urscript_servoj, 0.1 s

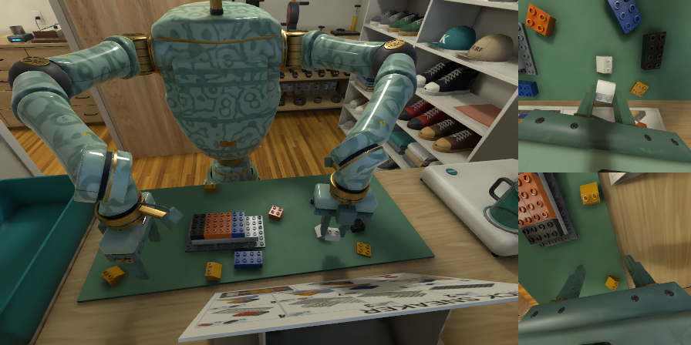R joints 105 23 -107 67 -107 94 -71, 603 -164 935, 0 0 -100, 100 -8 0, 71. L joints 109 33 -115 78 127 -86 54, 577 228 916, 0 0 -100, 22 98 0, 30. Torso joints 292. Base. Camera 880 21 1366, -75 9 -65, 12 99 0
servoj([1.8398, 0.3952, -1.8757, 1.1766, -1.8596, 1.6351, -1.2380]) # right
rq_move(90) # right
servoj([1.8939, 0.5821, -2.0005, 1.3701, 2.2202, -1.5074, 0.9427]) # left
rq_move(185) # left
set_torso([0.292])
set_base([0.000, 0.000, 0.0000])

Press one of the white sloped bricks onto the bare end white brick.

servoj([1.9146, 0.5650, -1.9664, 1.4089, 2.2377, -1.5566, 0.8549]) # left
rq_move(254) # left
